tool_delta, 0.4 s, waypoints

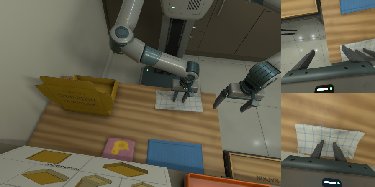R 228 822 464, 0 100 0, -100 0 9, 41. L 431 703 353, 0 100 0, -99 0 14, 120. Base. Camera 835, 1 85 52, 100 -1 0

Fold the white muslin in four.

R499500503500500500493 L501500501 B500500500
